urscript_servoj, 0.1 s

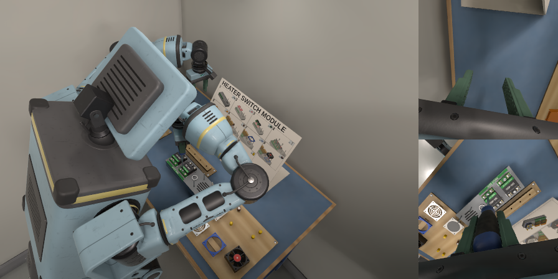R joints 125 13 -73 114 -74 102 -54, 341 0 214, 0 1 -100, 36 93 1, 29. L joints 124 43 -95 75 96 -92 122, 601 317 126, 1 0 -100, -100 0 -1, 51. Torso joints 415. Base. Camera 79 -553 973, 36 53 -76, 85 -53 4
servoj([2.1897, 0.2230, -1.2824, 1.9864, -1.2880, 1.7847, -0.9492]) # right
rq_move(188) # right
servoj([2.1724, 0.7450, -1.6632, 1.3090, 1.6756, -1.6032, 2.1269]) # left
rq_move(138) # left
set_torso([0.415])
set_base([0.000, 0.000, 0.0000])

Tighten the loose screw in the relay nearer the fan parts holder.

servoj([2.1454, 0.2069, -1.2460, 1.9873, -1.3194, 1.8250, -1.4479]) # right
rq_move(255) # right
set_base([0.000, 0.000, -0.0001])
